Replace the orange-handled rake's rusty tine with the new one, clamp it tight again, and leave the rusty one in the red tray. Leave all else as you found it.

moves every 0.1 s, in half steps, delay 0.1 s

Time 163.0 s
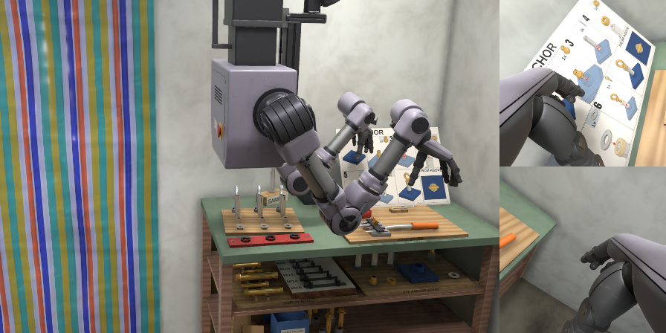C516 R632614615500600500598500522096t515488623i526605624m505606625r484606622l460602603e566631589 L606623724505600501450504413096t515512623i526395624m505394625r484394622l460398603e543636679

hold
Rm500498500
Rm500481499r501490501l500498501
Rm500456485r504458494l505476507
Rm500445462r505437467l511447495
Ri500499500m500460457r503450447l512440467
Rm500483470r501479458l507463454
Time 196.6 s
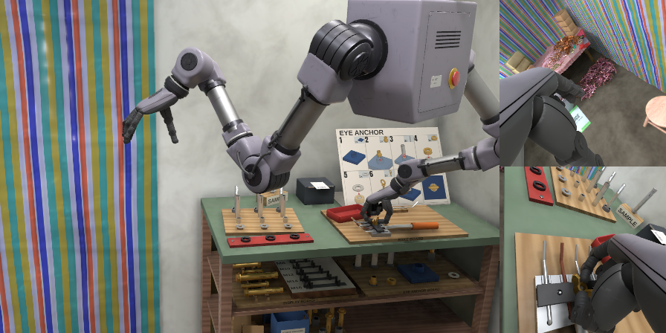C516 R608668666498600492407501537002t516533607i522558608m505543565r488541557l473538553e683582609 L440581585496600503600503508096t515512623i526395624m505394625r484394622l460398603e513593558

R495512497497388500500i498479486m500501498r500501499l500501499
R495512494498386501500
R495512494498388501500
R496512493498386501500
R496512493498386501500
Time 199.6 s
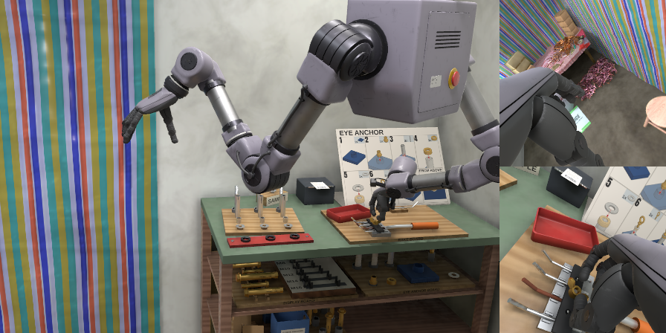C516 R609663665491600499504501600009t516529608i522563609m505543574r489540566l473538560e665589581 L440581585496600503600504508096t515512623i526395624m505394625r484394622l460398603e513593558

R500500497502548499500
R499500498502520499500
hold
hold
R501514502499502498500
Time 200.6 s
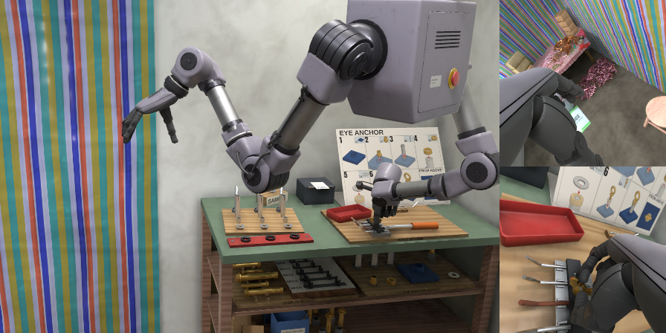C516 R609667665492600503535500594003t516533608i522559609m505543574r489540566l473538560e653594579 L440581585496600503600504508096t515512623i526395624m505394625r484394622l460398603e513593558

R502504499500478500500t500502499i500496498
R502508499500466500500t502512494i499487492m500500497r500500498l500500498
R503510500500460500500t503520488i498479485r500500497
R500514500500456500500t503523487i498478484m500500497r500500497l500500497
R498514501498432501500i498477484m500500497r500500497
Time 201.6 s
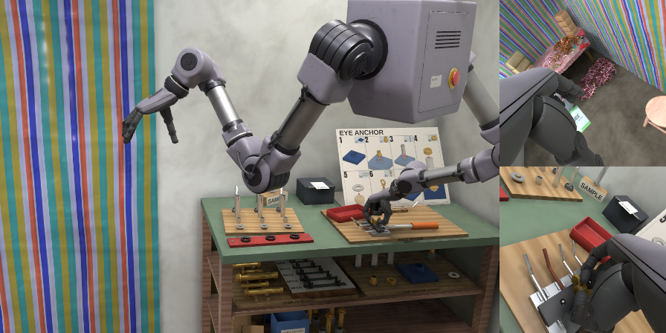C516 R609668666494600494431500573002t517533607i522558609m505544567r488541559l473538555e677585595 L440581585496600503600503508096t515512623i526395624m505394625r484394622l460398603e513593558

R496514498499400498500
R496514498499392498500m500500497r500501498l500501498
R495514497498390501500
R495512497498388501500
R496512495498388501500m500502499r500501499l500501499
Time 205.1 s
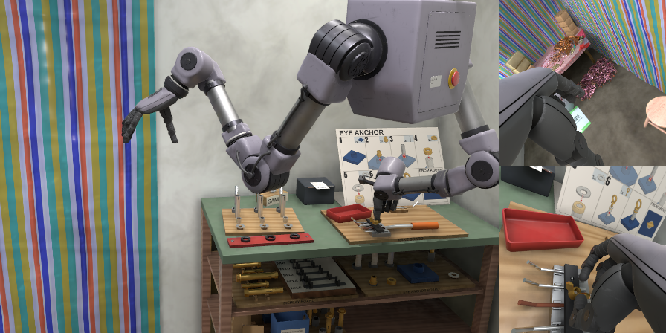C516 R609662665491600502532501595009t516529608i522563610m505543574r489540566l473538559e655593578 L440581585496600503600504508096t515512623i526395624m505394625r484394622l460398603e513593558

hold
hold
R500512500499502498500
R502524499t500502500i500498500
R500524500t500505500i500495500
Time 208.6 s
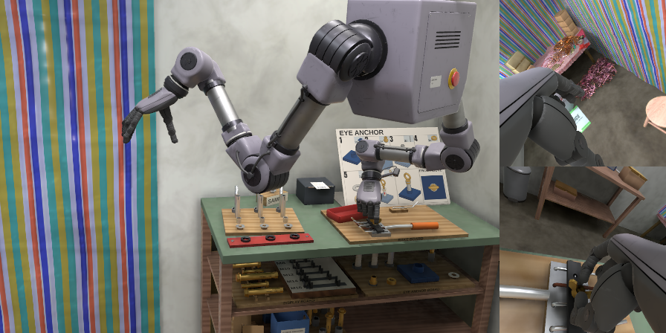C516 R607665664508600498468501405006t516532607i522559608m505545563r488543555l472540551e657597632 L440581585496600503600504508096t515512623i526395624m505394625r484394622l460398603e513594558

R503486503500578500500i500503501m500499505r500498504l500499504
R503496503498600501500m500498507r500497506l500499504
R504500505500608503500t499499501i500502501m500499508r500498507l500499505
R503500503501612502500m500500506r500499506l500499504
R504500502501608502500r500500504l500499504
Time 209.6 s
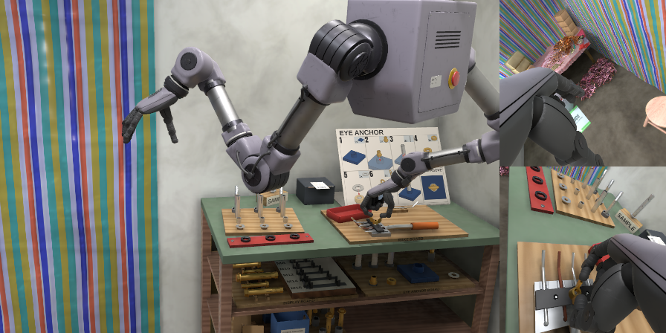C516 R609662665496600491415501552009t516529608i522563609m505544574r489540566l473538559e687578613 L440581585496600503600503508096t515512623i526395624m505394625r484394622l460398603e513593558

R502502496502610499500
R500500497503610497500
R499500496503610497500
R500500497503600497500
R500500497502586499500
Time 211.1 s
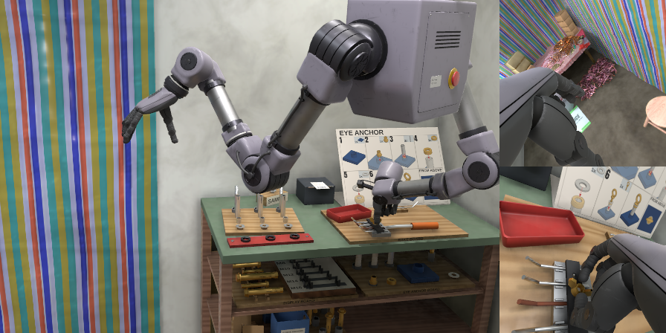C516 R609666665492600502533501595004t516532608i522560610m505544574r489540566l473538559e654594579 L440581585496600503600504508096t515512623i526395624m505394625r484394622l460398603e513593558

R502504499500490500500t500502500
R502504499500478500500t500498500i500499500
R502508499500466500500t501508496i499491495m500500499r500501499l500500499
R500512500500460500500t503517490i499483488m500500497r500500497l500500497
R500514500500456500500t504524486i498478484
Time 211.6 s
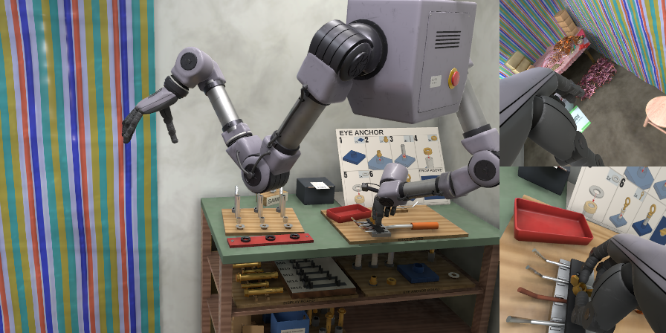C516 R610667665492600501514500599002t516533608i522558609m505544573r489540565l473538559e657592580 L440581585496600503600503508096t515512623i526395624m505394625r484394622l460398603e513593558

R500512500498432501500m500500497r500500497l500500498
R498512501497406500500t503524487m500500497r500500497l500500498
R498512501500396500500m500500497l500500498
R497512500500400500500m500500497r500500497l500500498
R497512500500402500500
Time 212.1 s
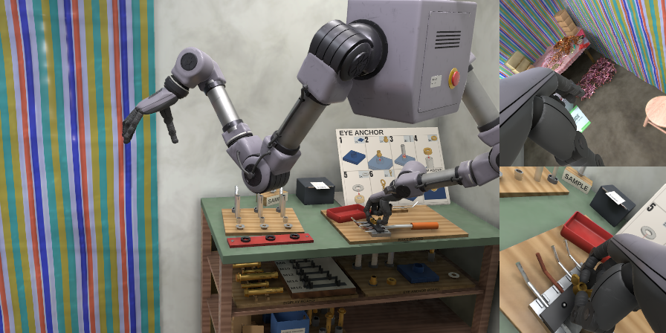C516 R609668666493600495444500583002t516533607i522558608m505544568r489540560l473538555e674587591 L440581585496600503600503508096t515512623i526395624m505394625r484394622l460398603e513593558

R497512500499400498500m500500497r500501497l500501498
R496512498499396498500
R496512498499392498500m500500497l500501498
R496512495498390501500m500501498r500501499
R496512495498388501500
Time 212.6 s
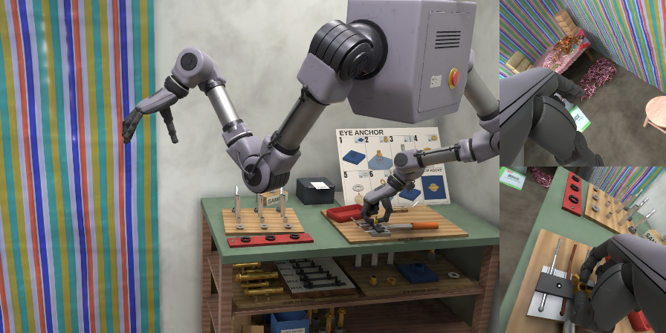C516 R608668666501600492400501502003t517533607i522558608m505544564r488541557l473539552e684580621 L440581585496600503600504508096t515512623i526395624m505394625r484394622l460398603e513593558

R495512494498388501500m500501499r500501499l500501499
R496512493497386500500
R496512493497386500500
R498512491500386500500
R499512493500396500500
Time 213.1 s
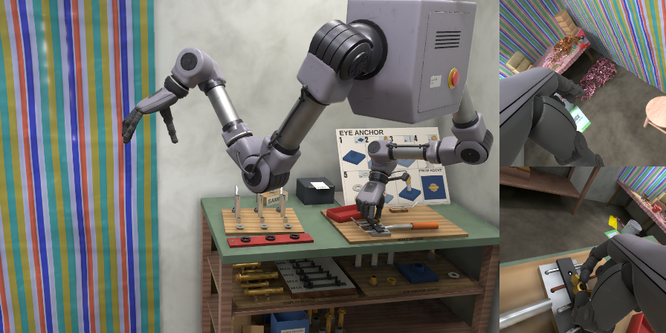C516 R607668665507600496446501416003t517533607i522558608m505545563r488542556l472540551e667591633 L440581585496600503600504508096t515512623i526395624m505394625r484394622l460398603e513593558

R499512493499414498500
R501510494497452500500t501513494i499488493
R500506497497496500500t500500501i500499500
R502500499499526498500t500499500i500501500
R503492500500534500500
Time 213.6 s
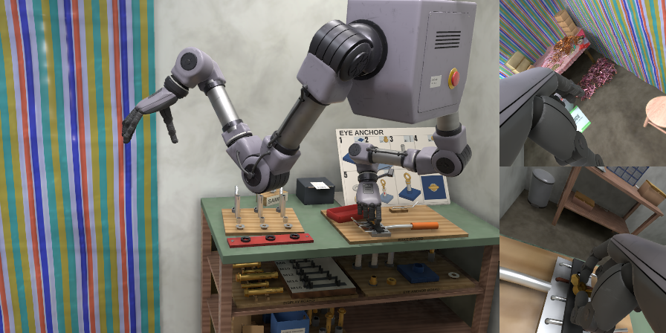C516 R607667665508600499487500401003t516533608i522558608m505545563r488542556l472540551e650600630 L440581585496600503600504508096t515512623i526395624m505394625r484394622l460398603e513594558

R503482500500536500500t500499500i500502500
R503472500500538500500t500499500i500502500
R501474502500554500500t500498500i500503500m500499503r500499502l500499502
R503486503500582500500i500503501m500499507r500499505l500499504
R503496503500602503500i500503501m500498507r500500506l500499504
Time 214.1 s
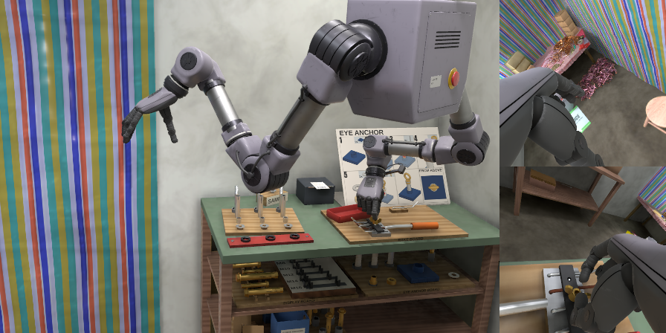C516 R608662665508600496448501415007t516531608i522561608m505544565r488541557l472539552e665592634 L440581585496600503600503508096t515512623i526395624m505394625r484394622l460398603e513593558

R503500503500608503500t499499501m500500506r500499506l500499505
R503500503501608502500m500500505r500499505l500499504
R504502502501608502500l500499504
R506502501501610502500r500500502
R504500499501608502500r500500501
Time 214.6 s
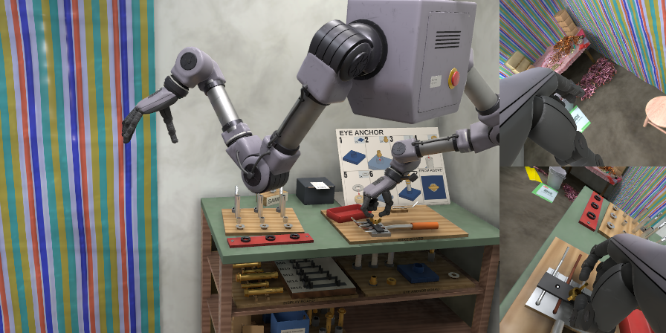C516 R609662666502600491400502497009t515529609i522563609m505543574r489540565l473538559e686576631 L440581585496600503600503508096t515512623i526395624m505394625r484394622l460398603e513593558

R502500499503608503500
R503500497504610502500
R502500496503608500500
R502500496502610499500
R502502496502612499500
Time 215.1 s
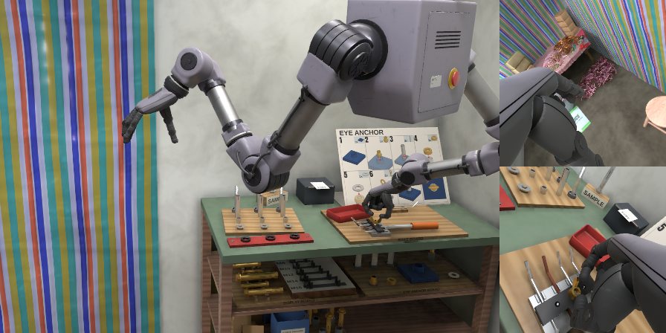C516 R609662665493600493442501582009t515529609i522563609m505543574r489540566l473538560e682582598 L440581585496600503600504508096t515512623i526395624m505394625r484394622l460398603e513593558

R502502496503612497500
R499500496503602497500
R497500497503582497500
R499500498502556499500
R500500500502528499500
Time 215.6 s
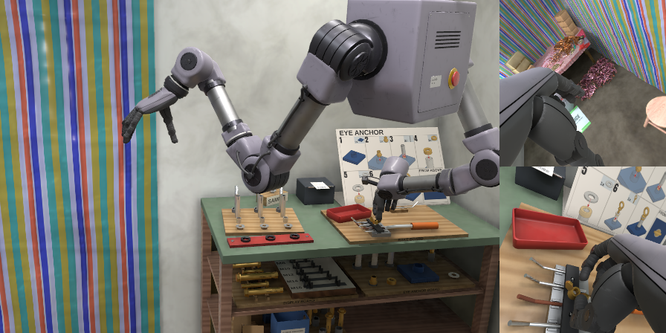C516 R609662665491600502525501597009t515529609i522563609m505543574r489540566l473538560e658591578 L440581585496600503600504508096t515512623i526395624m505394625r484394622l460398603e513593558

hold
R502500499499500498500
hold
hold
R500512500
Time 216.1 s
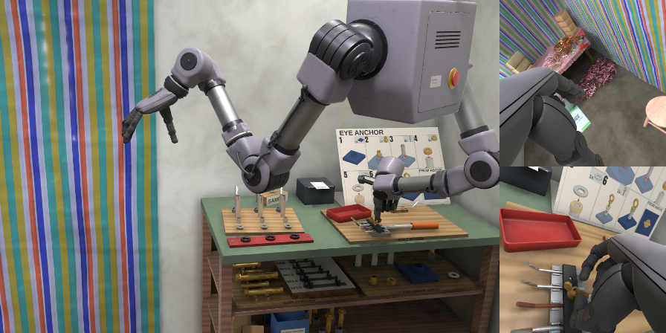C516 R609662665492600502532501595009t515529609i522563609m505543574r489540566l473538560e654593577 L440581585496600503600504508096t515512623i526395624m505394625r484394622l460398603e513593558

R499524498500502500500t500502500i500499501
R497524500t500505500i499495501
R498516501
R501510502500496500500t500504500i499494500
R502506499500490500500i500500499
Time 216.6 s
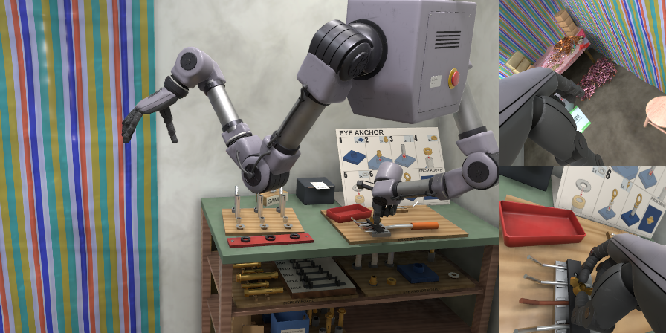C516 R609666665492600502532500595002t515534609i522559610m505543574r489540566l473538560e653594578 L440581585496600503600504508096t515512623i526395624m505394625r484394622l460398603e513593558

R502506499500478500500t501501498i500495497
R502508499500466500500t502511493i499486491m500500498r500500498l500500498
R503510500500460500500t503519488i498478486m500500497r500500497
R502514499500456500500t503523486i498477484m500500497r500500497l500500497
R500514500497430500500t502524486m500500497r500500497
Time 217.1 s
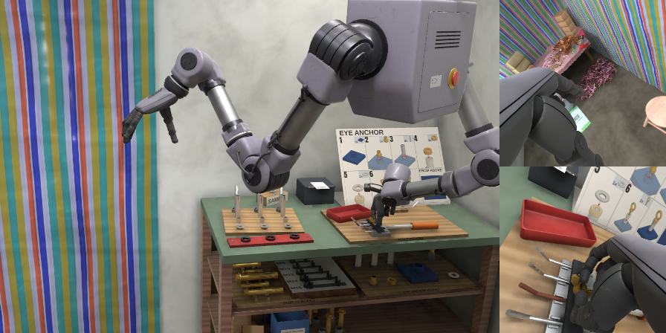C516 R609667665491600501507500600002t517533607i522558609m505543572r489540564l473538558e659592580 L440581585496600503600503508096t515512623i526395624m505394625r484394622l460398603e513593558

R500514500497404500500i498478485m500500497r500500497l500500498
R498514501500394500500t503524487m500500497r500500497l500500498
R497514500500396500500m500500497r500500497l500500498
R497514500499398498500
R497514500499396498500m500500497r500501497l500501498
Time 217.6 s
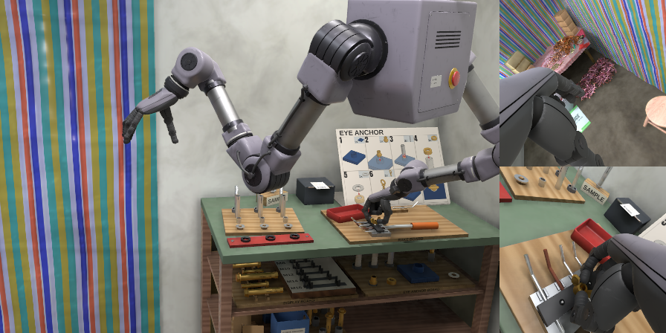C516 R609667666494600494429500571003t517533607i522558608m505544567r489540559l473538554e677585596 L440581585496600503600503508096t515512623i526395624m505394625r484394622l460398603e513593558

R496514498500394500500
R496514498500390500500
R495514497499388498500m500501498r500501499l500501498
R496512495497386500500
R495512494498386501500
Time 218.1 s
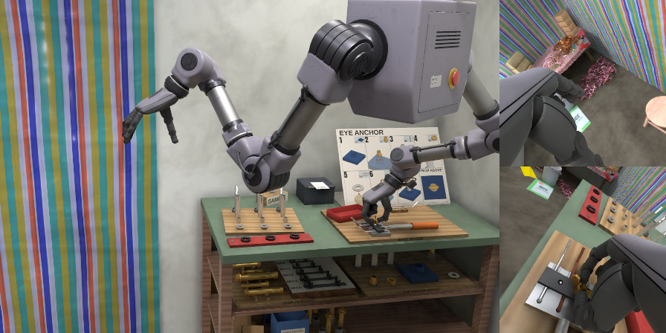C516 R608667666503600492402502480003t517533607i522558608m505544564r488542556l473539552e683580626 L440581585496600503600504508096t515512623i526395624m505394625r484394622l460398603e513593558

R495512494498388501500
R496512493498386501500
R496512493497386500500
R496512493499396498500
R499512493499418498500t502523488r500501500l500501500
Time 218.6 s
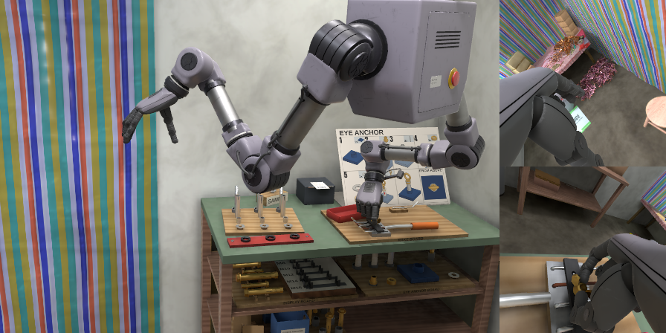C516 R607667665508600498466501406003t517533607i522558608m505545563r488542556l472539551e661595632 L440581585496600503600504508096t515512623i526395624m505394625r484394622l460398603e513593558

R498510494498456501500t501512495i499489494
R497508497498502501500t501500500i500499500r500499500l500499500
R499502498500528500500t500499500i500501500r500499500l500499500
R502492499500534500500t500499500
R502480499500534500500t500499500i500502500
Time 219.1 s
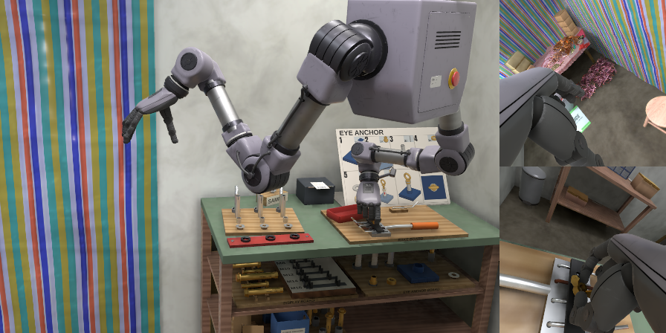C516 R607667665509600499479501402004t517532607i522558608m505545563r488542556l473539551e652599630 L440581585496600503600504508096t515512623i526395624m505394625r484394622l460398603e513594558

R500470500498538501500t500499500i500502500
R500476503498556501500t499498500i500504500m500499503r500499503l500499502
R503488503500584500500t499498501i500504501m500499507r500499505l500499505
R504498502500602500500t499499501m500498507r500499507l500500506
R504500502500610503500m500500506r500499506l500499505
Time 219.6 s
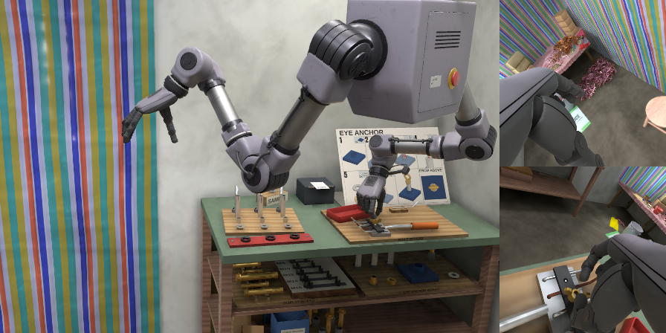C516 R608662665508600495431501428008t516530608i522563609m505543568r489541560l473538555e670588635 L440581585496600503600503508096t515512623i526395624m505394625r484394622l460398603e513593558

R503500503501610502500m500500504r500499505l500499503
R504500502501608502500m500501503
R503500500503608503500l500500501
R504500499503610503500m500500501
R503500497501608502500m500500501
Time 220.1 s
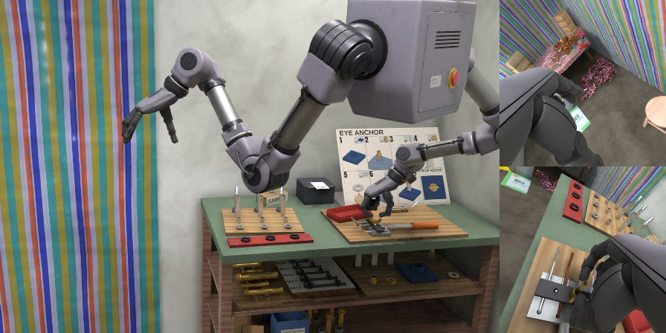C516 R608662665500600491402501519009t516529608i522563609m505544573r489540566l473537559e688575625 L440581585496600503600503508096t515512623i526395624m505394625r484394622l460398603e513593558

R503500497503610500500
R502500496503610500500
R503502495503612500500
R500502497503608497500
R500500497503610497500
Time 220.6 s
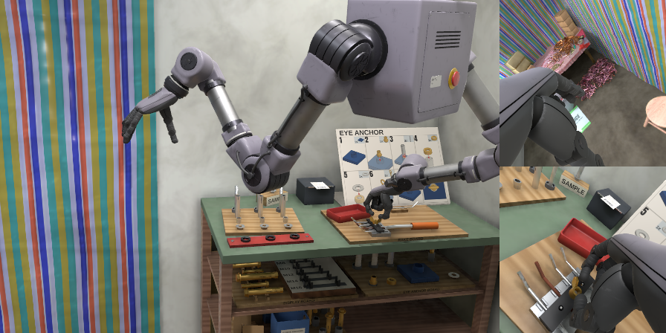C516 R609662665491600495462501593009t516529608i522563609m505544574r489540566l473537559e677584591 L440581585496600503600504508096t515512623i526395624m505394625r484394622l460398603e513593558

R499500496502598499500
R500500497502582499500
R499500498502554499500
R499500498500524497500
hold
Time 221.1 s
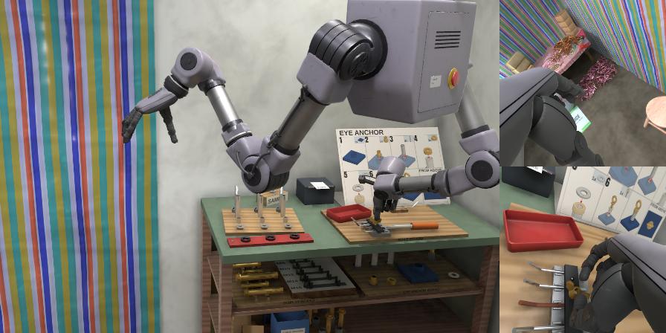C516 R609662664491600502531501595009t516529608i522563609m505544574r489540566l473537559e655592577 L440581585496600503600504508096t515512623i526395624m505394625r484394622l460398603e513593558

hold
R500502500
R501512502500506500500
R503522503500512500500t500502500i500499500
R501524502500510500500t500505500i500496500
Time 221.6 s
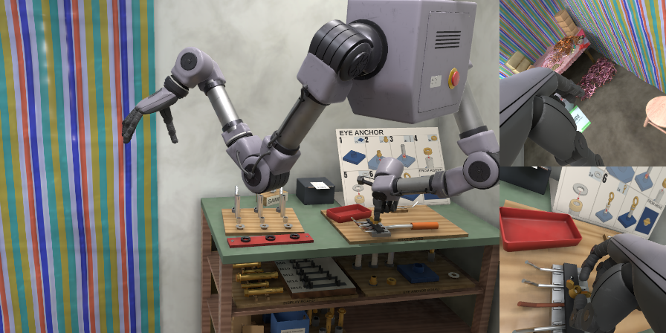C516 R609664665492600502534501594009t516530608i522563609m505544574r489540566l473537559e653593577 L440581585496600503600504508096t515512623i526395624m505394625r484394622l460398603e513593558

R500518500
R502510499500496500500i500496500
R500504500500490500500t500502500
R502504499500478500500t500501499i500497499
R500508500500466500500t501511494i499488493m500500497r500501498l500501498
